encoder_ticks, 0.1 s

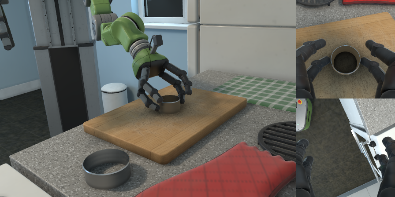R joints -19 36 49 31 133 140 128, 629 23 209, 6 14 -99, 94 32 11, 126, tips 18 -74 147, 18 74 147, -18 74 147, -18 -74 147. L joints 16 -7 40 68 153 57 -90, 649 406 55, 70 37 -61, 47 -88 0, 69, tips 18 42 147, 18 -43 147, -18 -38 146, -18 37 146. Torso joints 802. Camera 1316 323 303, -94 4 -34, 6 100 -6
1830,2454,2603,2400,3558,3642,3509,126,18,-74,147,18,74,147,-18,74,147,-18,-74,147,2234,1965,2500,2824,3784,2699,1025,69,18,42,147,18,-43,147,-18,-38,146,-18,37,146,802

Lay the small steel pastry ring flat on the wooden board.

1830,2453,2603,2401,3557,3642,3509,126,18,-74,147,18,74,147,-18,74,147,-18,-74,147,2234,1965,2500,2824,3784,2699,1025,70,18,42,147,18,-43,147,-18,-43,146,-18,42,146,802
